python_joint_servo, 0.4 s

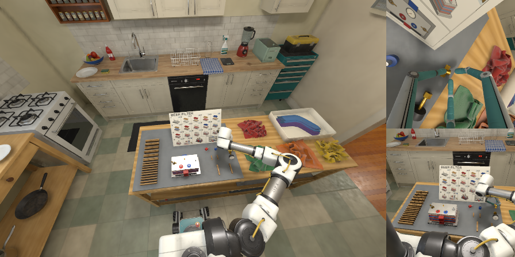R joints 97 57 -110 111 60 -85 142, 624 -389 51, 26 -38 -89, 7 -91 41, 26, tips 0 -20 200, 17 9 199, -17 10 199. Torso joints 349. Base. Camera 85 -18 1007, 60 -7 -80, -11 -99 0
arm.servo_j([1.685, 0.988, -1.916, 1.943, 1.049, -1.484, 2.485])
arm.gripper.move(0.026)
arm.move_thumb(0.000, -0.020, 0.200)
arm.move_index(0.017, 0.009, 0.199)
arm.move_middle(-0.017, 0.010, 0.199)
torso.move(0.349)
base.move(0.000, 0.000, 0.000)

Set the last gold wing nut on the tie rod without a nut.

arm.servo_j([1.672, 0.990, -1.921, 1.944, 1.036, -1.470, 2.483])
